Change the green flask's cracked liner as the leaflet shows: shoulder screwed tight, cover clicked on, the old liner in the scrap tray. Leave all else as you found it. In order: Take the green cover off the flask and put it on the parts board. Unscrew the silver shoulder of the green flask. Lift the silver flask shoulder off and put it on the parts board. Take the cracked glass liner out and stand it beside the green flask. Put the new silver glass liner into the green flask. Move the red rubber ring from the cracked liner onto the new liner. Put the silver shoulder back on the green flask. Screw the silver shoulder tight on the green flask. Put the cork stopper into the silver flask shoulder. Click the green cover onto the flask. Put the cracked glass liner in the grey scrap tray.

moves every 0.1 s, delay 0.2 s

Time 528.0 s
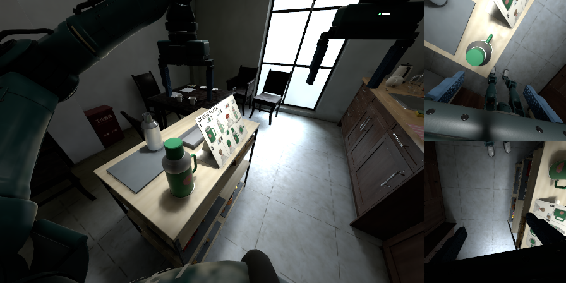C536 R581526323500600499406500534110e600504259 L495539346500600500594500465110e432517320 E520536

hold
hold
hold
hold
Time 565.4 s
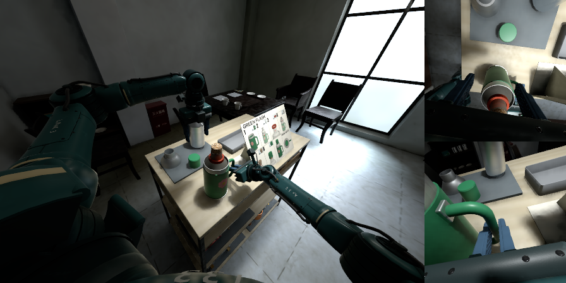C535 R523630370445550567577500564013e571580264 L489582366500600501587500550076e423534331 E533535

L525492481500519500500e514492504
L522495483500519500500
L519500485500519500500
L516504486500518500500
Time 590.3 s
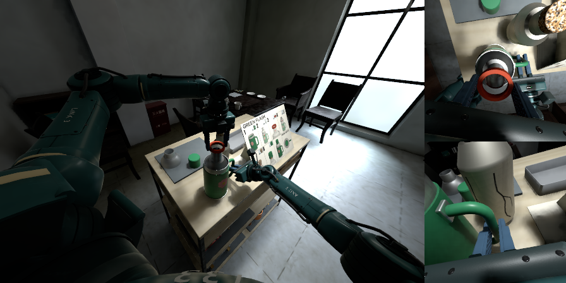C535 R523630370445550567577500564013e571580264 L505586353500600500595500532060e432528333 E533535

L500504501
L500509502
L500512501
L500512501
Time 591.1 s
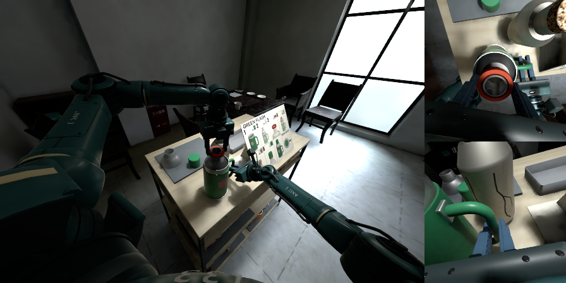C535 R523630370445550567577500564013e571580264 L505592353500600500595500532060e432530333 E533535

L500512500
L500511500
L500508500
hold
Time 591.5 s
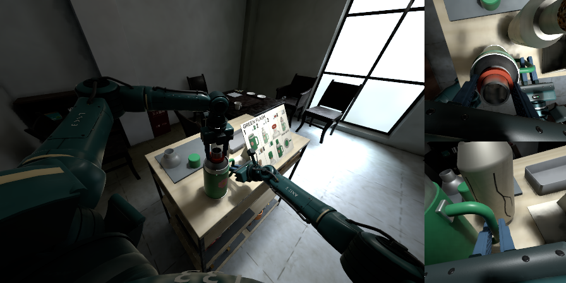C535 R523630370445550567577500564013e571580264 L505598353500600500595500532060e433533334 E533535

hold
L500500500
L500500500500499500519
hold
hold
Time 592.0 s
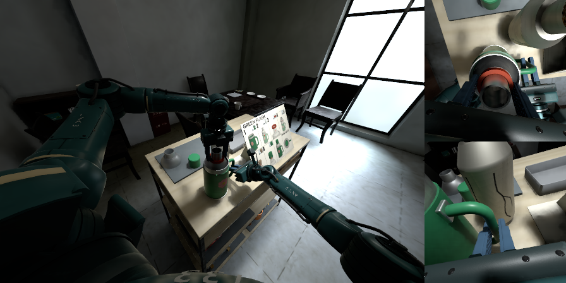C535 R523630370445550567577500564013e571580264 L505599353500600500595500532061e433533334 E533535

hold
hold
hold
L500484500e499491498
L500468500500500500509e499486497
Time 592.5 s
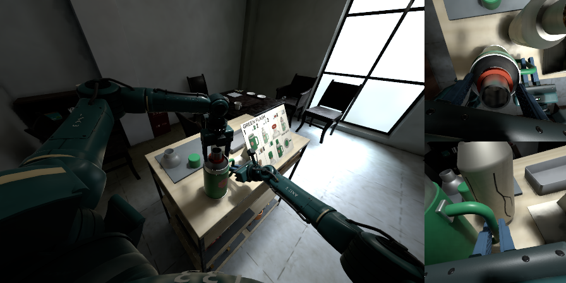C535 R523630370445550567577500564013e571580264 L505599353500600500594500533079e433533334 E533535

L499463500500496500500e497485496
L497469501500491500500
L494481504500487500500
L492493506500483500500
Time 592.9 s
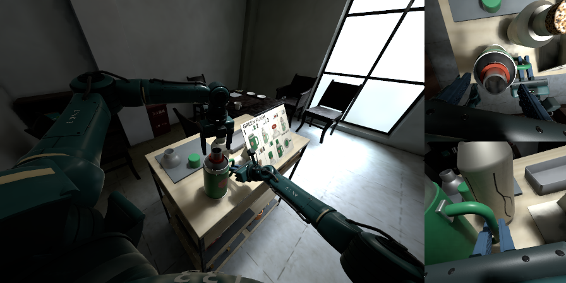C535 R523630370445550567577500564013e571580265 L504587354500600500593500537088e432527333 E533535

L489500508500481500500
L486502510500481500500
L483505512500482500500
L480508514500481500500
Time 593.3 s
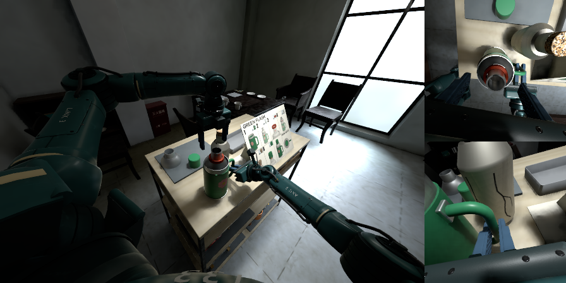C535 R523630370445550567577500564013e571580264 L501584356500600500583500556088e430527332 E533535

L478510515500482500500
L477511516500482500500
L475514517500481500500e488503495
L473516519500481500500e488505495
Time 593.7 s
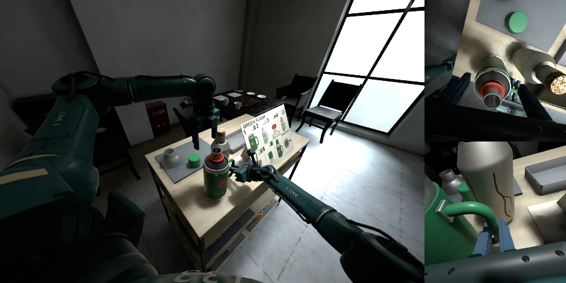C535 R523630370445550567577500564013e571580264 L493586362500600500564500577088e424530330 E533535

L472516520500481500500e487509495
L472517520500482500500e489509496
L471519521500481500500e492507497
L471520520500482500500
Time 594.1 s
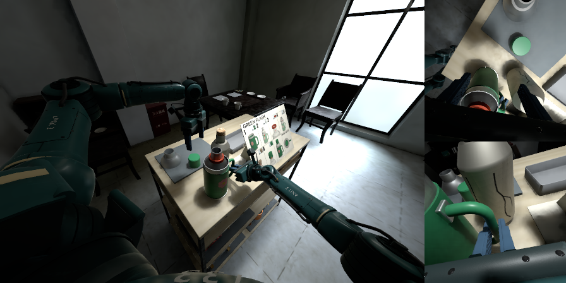C535 R523630370445550567577500564013e571580264 L480594371500600500536500593088e418534328 E533535

L470520521501482500500
L470521521501481500500
L471521521500481500500
L472521520500482500500
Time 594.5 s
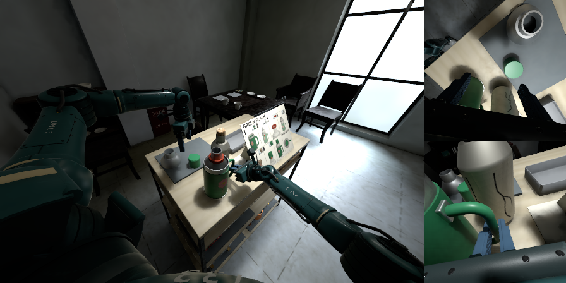C535 R523630370445550567577500564013e571580264 L469601379500600500513500599088e415536327 E533535

L473521520500482501500
L474521519501481501500
L475521518501481500500
L476520517500482500500e507504503
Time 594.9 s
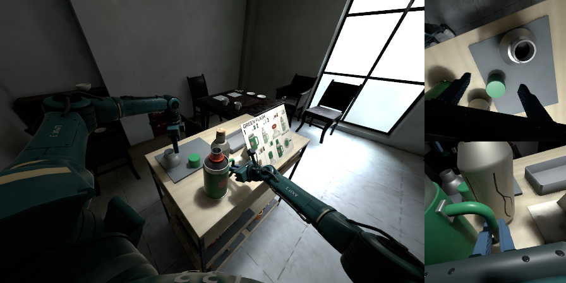C535 R523630370445550567577500564013e571580264 L456612389500600499481501598088e416541328 E533535

L478519517500482500500
L481518516501482500500
L484516511501485500500
L489511508501488500500
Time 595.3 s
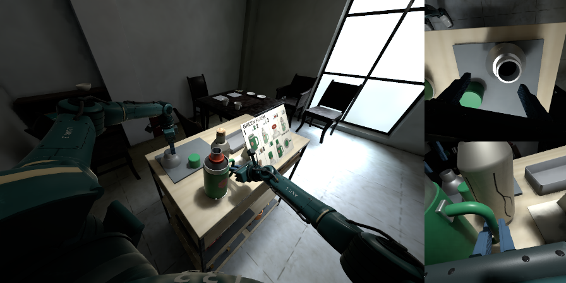C535 R523630370445550567577500564013e570580264 L445621397500600499454501589088e420544330 E533535

L495505504500493500500
L499501502
hold
hold
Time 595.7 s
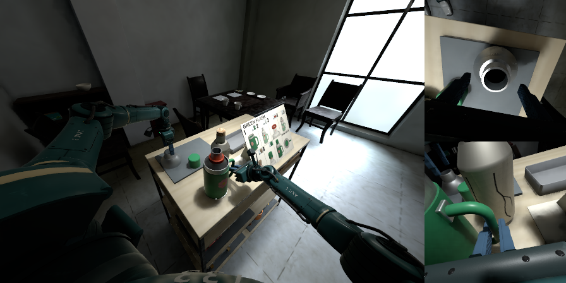C535 R523630370445550567577500564013e570580264 L442625400500600500442500581088e422546331 E533535

L500511500500500500486
L500521500500500500482
L500522500
L500517500
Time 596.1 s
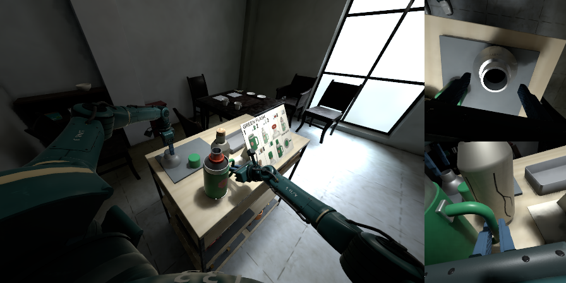C535 R523630370445550567577500564013e570580265 L442628400500600500442500581082e423548332 E533535

L500509500
L500503500
hold
L500500500500500500460
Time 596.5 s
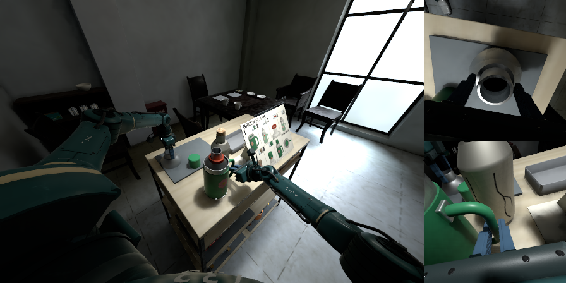C535 R523630370445550567577500564013e570580264 L442634400500600500442500581070e424551332 E533535

L500500500500500500460
L500500500500500500460
L500500500500500500460
L500500500500500500490
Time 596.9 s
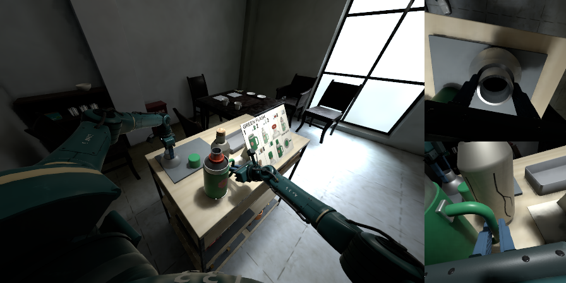C535 R523630370445550567577500564013e570580264 L442634400500600500442500581058e425551332 E533535

L500500500500500500490
L500500500500500500490
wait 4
L503486496500502500500
L508472492500505500500
L513463487500509500500
L518460482500512500500e482479490
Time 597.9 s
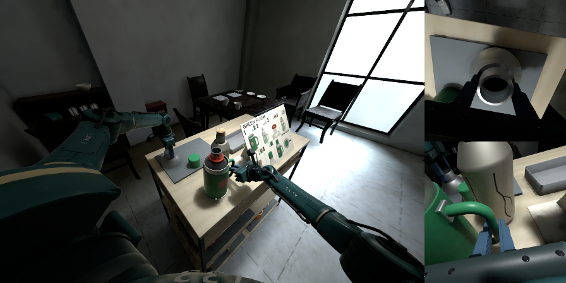C535 R523630370444550567577500564013e570580264 L443630398500600500443500582057e421547330 E533535

L521458479500512500500
L523458478499511500500
L523460479499510500500
L524460479499511500500
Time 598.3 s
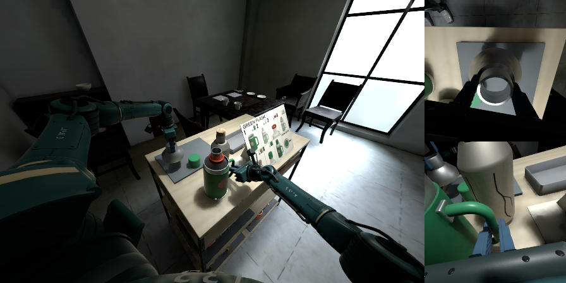C535 R523630371445550567577500564013e570580265 L450613391500600501458499591057e413540326 E533535

L525460478499511500500
L526461478499510500500e500488498
L528462478500510500500e503487500
L529463478500510500500e506485501
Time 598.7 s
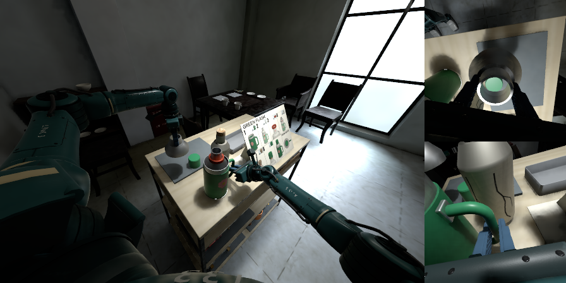C535 R523630370445550567577500564013e570580264 L461595381500600500473500596057e412535324 E533535

L529464477499511500500
L531466477499511500500
L533469477500512500500
L535472476500512500500
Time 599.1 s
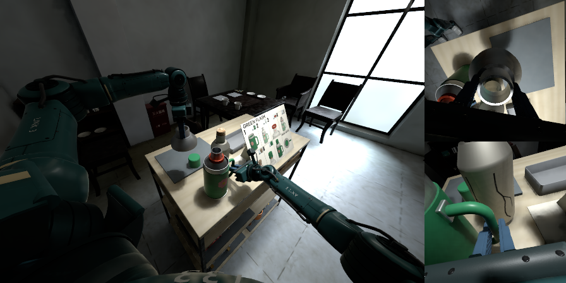C535 R523630370445550567577500564013e571580265 L473579372500600500489500599057e415529325 E533535

L538476475500513500500
L540483475499514500500
L542496476499516500500e526488508
L541508479500516500500e526491508
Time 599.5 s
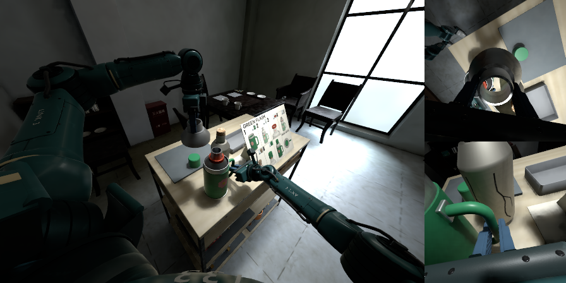C535 R523630370445550567577500564013e571580265 L489568361500600501508500600057e424523328 E533535

L531517486500512499500
L519521492500507499500
L508514497500503499500
hold
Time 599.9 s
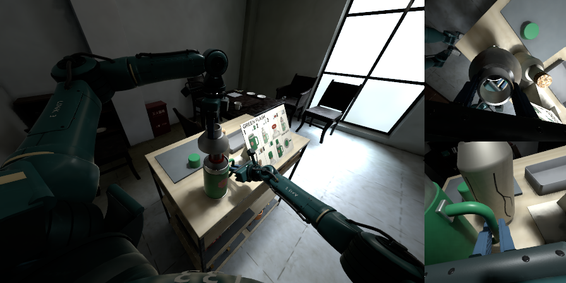C535 R522630370445550567577500564013e570580265 L503571353499600500526500596057e431521331 E533535

hold
L499500500
hold
hold
L500512500
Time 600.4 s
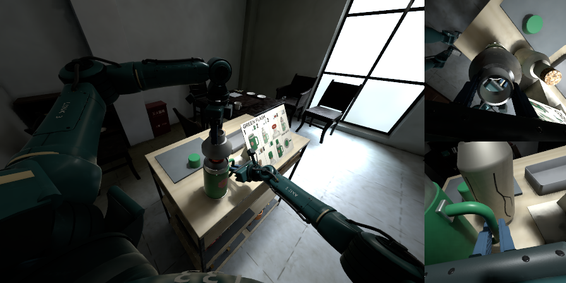C535 R523630370445550567577500564013e571580264 L505574353500600500529500596057e432523332 E533535

L500523500
L499527501
L500524501
L500519500
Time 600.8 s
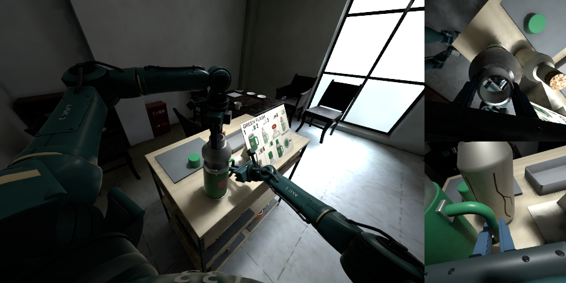C535 R523630370445550567577500564013e571580264 L505581353500600500529500596057e432525332 E533535

L500513500
L500510500
L500510500
L500510500e500500500
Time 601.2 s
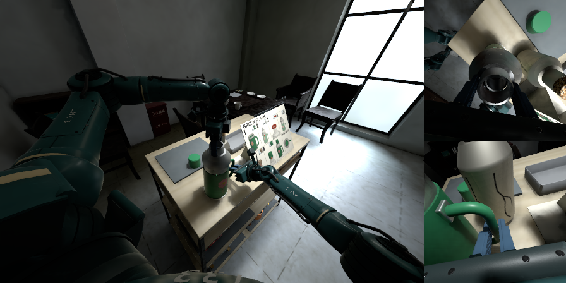C535 R523630370445550567577500564013e571580264 L505589353500600500529500596057e432529333 E533535

L500509500
L500505500
hold
hold
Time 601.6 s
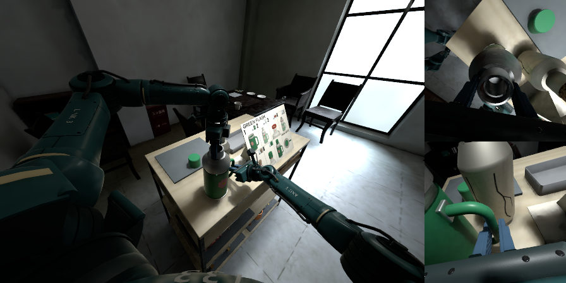C535 R523630370445550567577500564013e571580265 L505592353500600500529500596057e432529333 E533535

hold
L500501500500504500500
L500500500501522500500
L500501500501541500500
L500501500501551500500e501503501
L500501500501553501500
